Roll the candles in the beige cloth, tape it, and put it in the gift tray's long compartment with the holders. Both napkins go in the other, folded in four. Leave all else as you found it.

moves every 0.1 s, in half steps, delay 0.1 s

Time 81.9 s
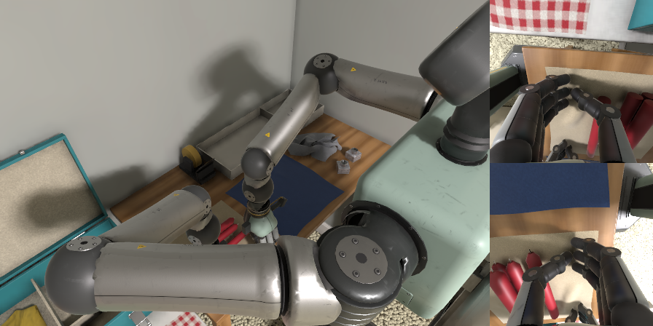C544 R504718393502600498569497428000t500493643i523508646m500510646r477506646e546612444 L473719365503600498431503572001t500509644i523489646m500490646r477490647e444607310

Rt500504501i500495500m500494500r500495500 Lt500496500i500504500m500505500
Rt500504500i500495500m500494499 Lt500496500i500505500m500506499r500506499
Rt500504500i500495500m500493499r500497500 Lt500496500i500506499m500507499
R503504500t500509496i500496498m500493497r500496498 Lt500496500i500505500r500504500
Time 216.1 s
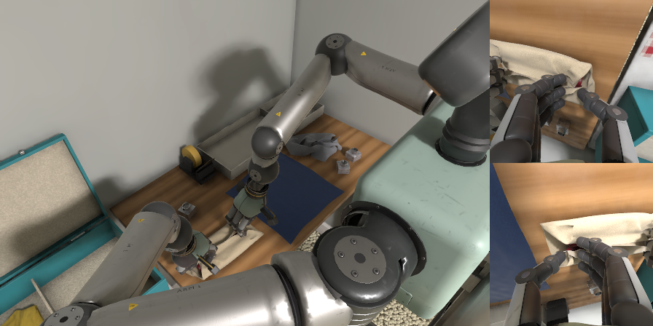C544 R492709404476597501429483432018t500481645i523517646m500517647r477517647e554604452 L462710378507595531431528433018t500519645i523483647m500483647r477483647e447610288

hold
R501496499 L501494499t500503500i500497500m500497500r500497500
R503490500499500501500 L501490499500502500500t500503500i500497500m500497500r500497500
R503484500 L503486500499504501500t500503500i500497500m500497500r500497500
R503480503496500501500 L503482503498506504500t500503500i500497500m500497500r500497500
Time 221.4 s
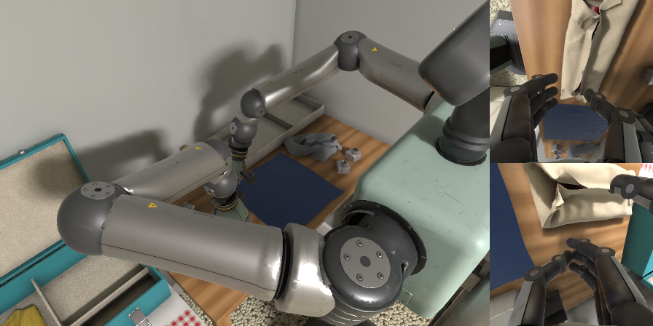C544 R477702423471591472434460436000t500494644i523502646m500508647r477502646e566607463 L487699392508599512428497569040t500529645i523471646m500471646r477471646e447597325

L530514516500504494500t500501500r500501500
L522512513t500499500r500501500
L515512508501502499500t500496500i500503500m500503500r500502500
L510514505t500500501i500501500m500501500r500501500
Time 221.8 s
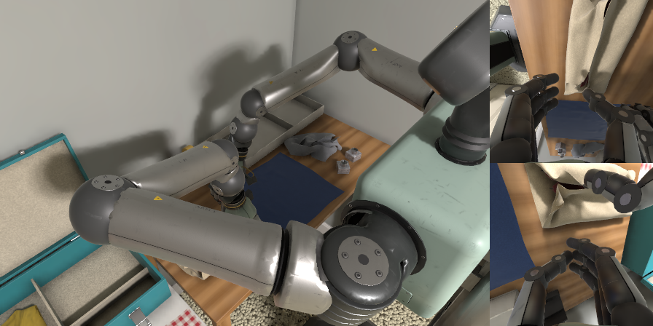C544 R477702423471591472434460436000t500494644i523502646m500508647r477502646e566607463 L493703395512599512430500571038t500528645i523472647m500472647r477472646e448599330

L508518503t500499500i500501500m500501500
L507522505t500501500i500501500m500501500r500502500
L505522503
L504518502500500500500
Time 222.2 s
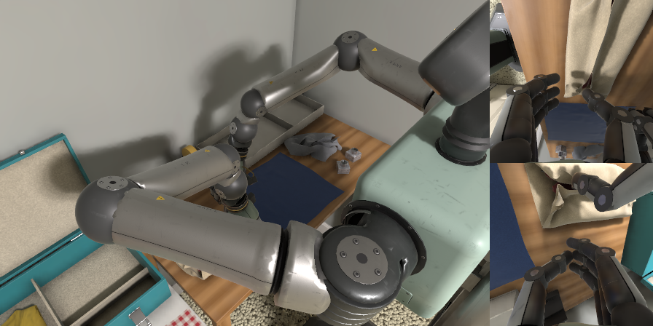C544 R477702423471591472434460436000t500494644i523502646m500508647r477502646e566607463 L494707397512598512431500572035t500527645i523474647m500474647r477474646e448602333

L506516500
L503512500t500499500
Lt500496499i500502500m500502500r500501500
L497500497t500499500i500501500m500501500
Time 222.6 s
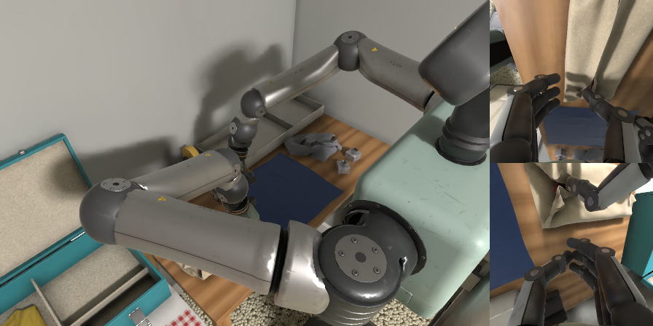C544 R477702423471591472434459436000t500494644i523502646m500508647r477502646e566607463 L495711397513598512431500572034t500527645i523474647m500474647r477475646e448605334

L495500494t500498500i500501500m500501500
L491500490t500495499i500503500m500503500r500503500
L488498487t500501500i500501500m500500501r500499500e498492489
L485498486t500497500i500502500m500502500r500501500
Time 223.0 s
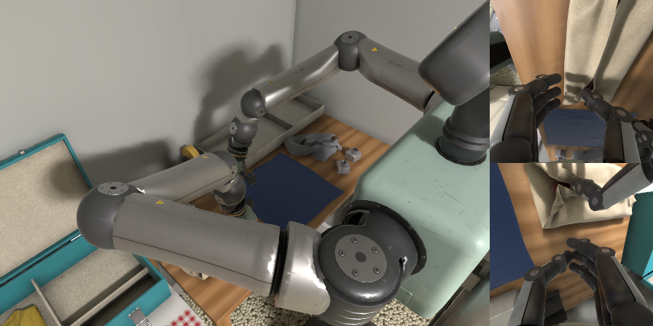C544 R477702423471591472434459437000t500494644i523502646m500508647r477502646e566607463 L493711395513598512431500572029t500523644i523477647m500477647r477476646e447605332

L484498488t500501501m500501500
L484498485
L485498486t500496499i500503500m500504499r500502500
L485498486499500501500t500498500i500502500m500502500
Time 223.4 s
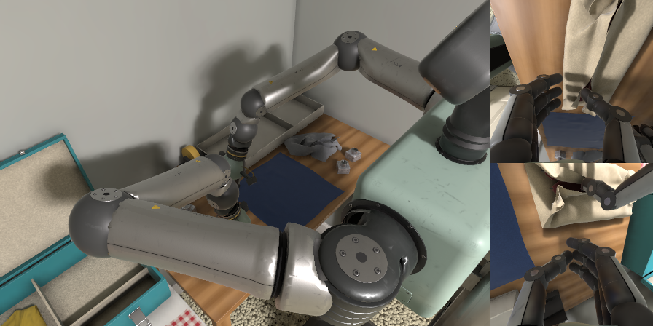C544 R477702423471591472434459437000t500494644i523502646m500508647r477502646e566607463 L489711392512598512430500572029t500524645i523478646m500477647r477477646e447604328

L484498488497500503500i500501500m500501500r500501500
L482496486497500503500t500496499i500502500m500502500r500502500
L482496486496500504500t500499500
L484498488496500504500i500501500m500501500r500499500
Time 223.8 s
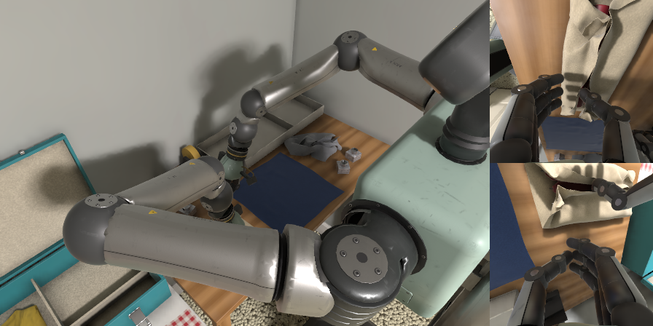C544 R477702423471591472434459437000t500494644i523502646m500508647r477502646e566607463 L485711390511599510431500572023t500521644i523480646m500480647r477478646e446603325

L485498489497500505500t500497500i500502500m500502500r500501500
L489496491t500500501i500501500m500501500
L493496493497500503500t500499500i500502500m500502500r500504500
Lt500501500i500499500m500499500r500501500
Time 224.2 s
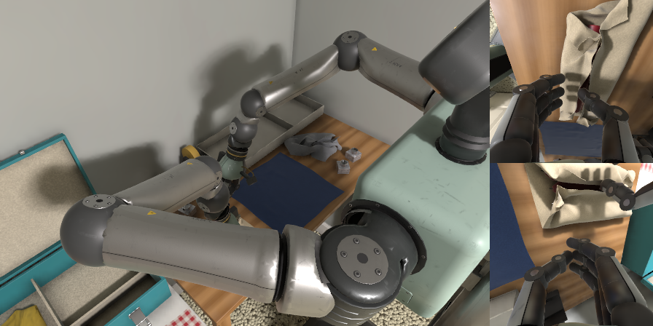C544 R477702423471591472434460436000t500494644i523502646m500508647r477502646e566607463 L482710387508599508431500572020t500519645i523482646m500482646r477479646e446602324

Lt500496499i500502500m500502500r500501500
Lt500499500i500501500m500501500
Li500501500m500501500
L501498499t500496499i500502500m500502500r500503500
Lt500501500i500501500m500501500r500502500
Lt500498500i500501500m500501500r500501500
L501500499t500502501i500499500m500499500r500501500
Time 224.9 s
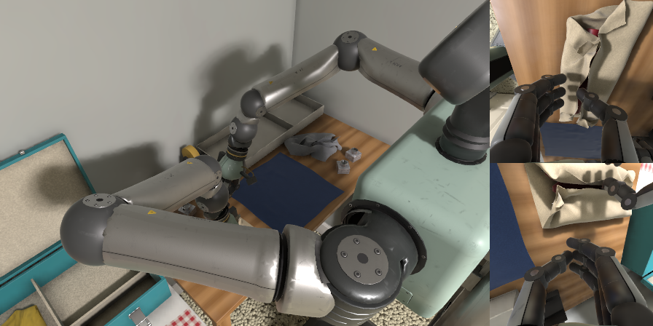C544 R477702423471591472434460436000t500494644i523502646m500508647r477502646e566607463 L481710387508599507431500572016t500517644i523484646m500484646r477482646e446602324

hold
hold
hold
L501498501497500503500t500499500r500499500
L501500501493500504500i500501500m500501500r500501500
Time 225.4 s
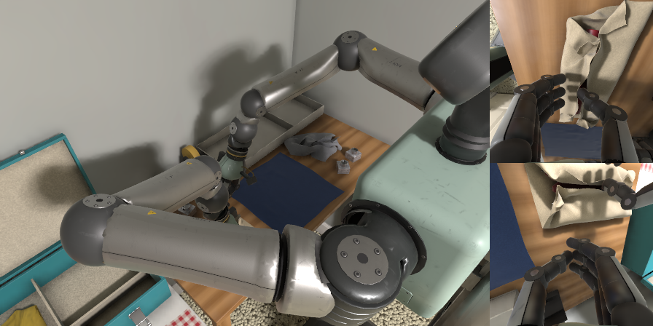C544 R477702423471591472434460436000t500494644i523502646m500508647r477502646e566607463 L481711387508599507431500572018t500518645i523483646m500483646r477483646e446602324

L500502503489500502500t500498499r500501500
L500502503487500504500t500495498i500503499m500503499r500502499
L501500504487500504500t500499500i500502500m500502500r500502500
L501500504490500501500t500499500i500501500m500501500r500500501
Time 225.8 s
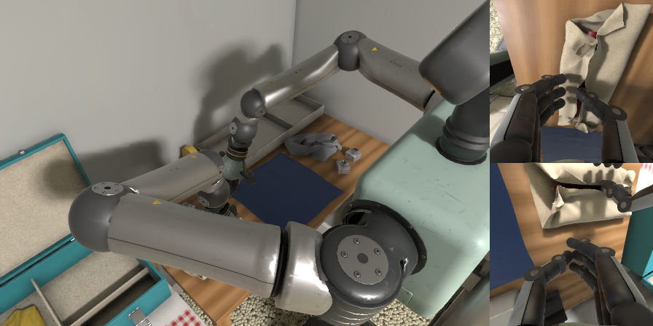C544 R477702423471591472434460436000t500494644i523502646m500508647r477502646e566607463 L480711387506600500430504572015t500516644i523484646m500484646r477484646e447602330

L500500503494500500500t500496499i500502500m500502500r500502500
L500498500496500498500t500499500i500502500m500502500r500501500
L499498501t500500501i500501500m500501500r500501500
L499498501499500499500t500499500i500501500m500501500r500501500
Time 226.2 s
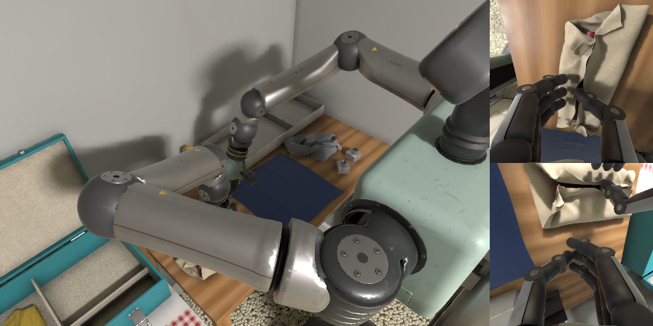C544 R477702423471591472434460436000t500494644i523502646m500508647r477502646e566607463 L480711388506600494430508571010t500514644i523486646m500486646r477485646e448601335

L501498501497500497500t500501501
L501498501t500497500i500504500m500504500r500504500
L500498503t500496500r500504500
L500498500497502500500t500496500i500504500m500504500r500504500
